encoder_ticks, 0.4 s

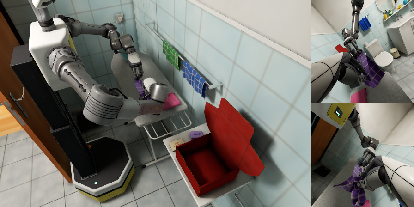R joints 54 95 -91 116 -12 43 62, 428 -276 271, 2 40 -91, 4 91 40, 0, tips 17 42 136, 27 54 136, 6 53 136, -11 51 131. L joints 54 38 -67 132 55 -49 14, 431 -92 255, 1 -26 -97, -4 97 -26, 0, tips 19 -51 131, 26 -63 136, 6 -57 133, -11 -56 131. Torso joints 897. Base. Camera 183 -1079 999, 24 67 -70, 92 -39 -6
2668,3127,1009,3372,1914,2534,2752,0,17,42,136,27,54,136,6,53,136,-11,51,131,2661,2482,1283,3553,2668,1488,2204,0,19,-51,131,26,-63,136,6,-57,133,-11,-56,131,897,0,0,2048

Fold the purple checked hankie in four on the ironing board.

2671,3146,1014,3391,1912,2539,2762,0,20,68,125,22,40,130,6,45,132,-11,51,131,2669,2483,1289,3572,2671,1475,2221,0,20,-64,125,23,-50,130,6,-56,133,-11,-57,131,897,0,0,2048
